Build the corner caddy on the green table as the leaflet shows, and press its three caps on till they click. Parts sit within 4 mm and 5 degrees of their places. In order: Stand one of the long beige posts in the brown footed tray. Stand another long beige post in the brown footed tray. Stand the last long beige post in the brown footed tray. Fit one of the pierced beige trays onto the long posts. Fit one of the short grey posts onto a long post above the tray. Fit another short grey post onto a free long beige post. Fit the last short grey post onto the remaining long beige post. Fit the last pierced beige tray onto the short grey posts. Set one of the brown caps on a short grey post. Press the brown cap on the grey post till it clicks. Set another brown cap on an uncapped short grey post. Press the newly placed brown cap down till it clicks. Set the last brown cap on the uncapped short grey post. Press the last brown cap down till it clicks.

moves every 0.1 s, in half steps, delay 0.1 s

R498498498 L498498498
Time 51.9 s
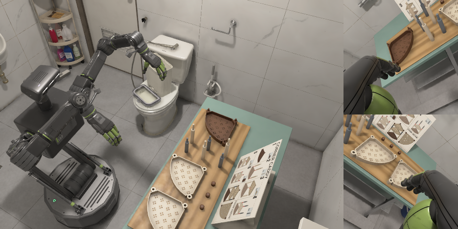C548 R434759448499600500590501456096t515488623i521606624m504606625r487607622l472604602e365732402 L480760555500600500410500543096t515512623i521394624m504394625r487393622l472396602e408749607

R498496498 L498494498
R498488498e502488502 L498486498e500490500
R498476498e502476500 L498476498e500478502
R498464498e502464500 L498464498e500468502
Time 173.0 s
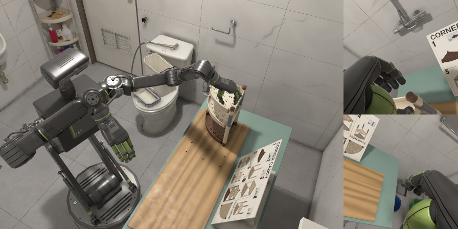C548 R459720405499600500572501431096t515488623i521606624m504606625r487607622l472604602e379692382 L573740484520598498403521511040t514481624i521426625m504426625r487425622l472423609e508747536

hold
L488478495t501505500i500495500m500495500r500495500l500496500
L477460490t501517500i500483500m500483500r500485500l500484499
L447466478500502498500t501524501i500472500m500473501r500477501l500476495
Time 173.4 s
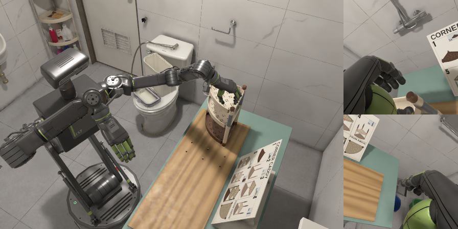C548 R459720405499600500572501431096t515488623i521606624m504606625r487607622l472604602e379692382 L573739484520598498403521511042t515482624i521425625m504425625r487424622l472422609e508747536

L422484466t500523499m500475500r500475500l500479493
L411494461t500516498m500484500r500483499
L409494461i500495498m500493499r500491499e502490496
Re502498502 L409492461i500497499e500472500
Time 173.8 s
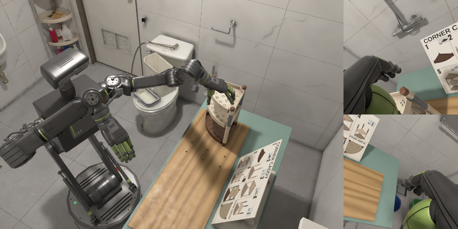C548 R459720405499600500572501431096t515488623i521606624m504606625r487607622l472604602e379692382 L559734478522598497403522512096t515508624i521397625m504396626r487397622l472398604e509746533

L410490463e498458502
L414490464t500501500e496448506
L424492468500498502500e491438509
L443494478e491448507
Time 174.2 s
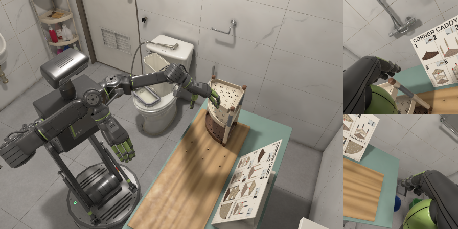C548 R459720405499600500572501431096t515488623i521606624m504606625r487607622l472604602e379692382 L541733470522598497403522512096t515512623i521395624m504394625r487393622l473398603e508738534

L463496487e494468504
L480496493e498486500
Le500496498
hold
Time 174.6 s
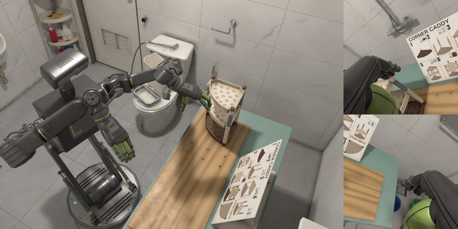C548 R459720405499600500572501431096t515488623i521606624m504606625r487607622l472604602e379692382 L532732466521598498403522511096t515513623i521394624m504394625r487393622l473398603e507730535

hold
hold
hold
L494496500
hold
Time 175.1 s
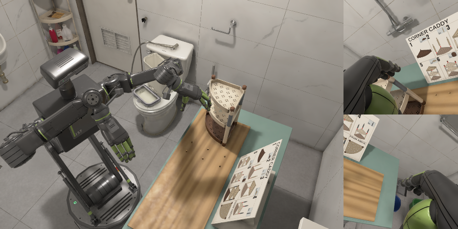C548 R459720405499600500572501431096t515488623i521606624m504606625r487607622l472604602e379692382 L532732466521598497403521511096t515512623i521394624m504394625r487393622l473398603e507730535

hold
hold
hold
hold
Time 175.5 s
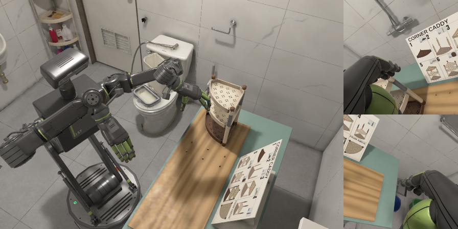C548 R459720405499600500572501431096t515488623i521606624m504606625r487607622l472604602e379692382 L532732466521598497403521511096t515512623i521394624m504394625r487393622l473398603e507730535

hold
hold
hold
hold
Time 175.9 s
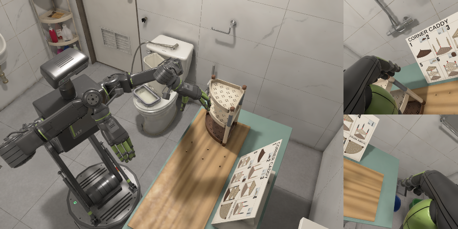C548 R459720405499600500572501431096t515488623i521606624m504606625r487607622l472604602e379692382 L532732466521598497403521511096t515512623i521394624m504394625r487393622l473398603e507730535

done
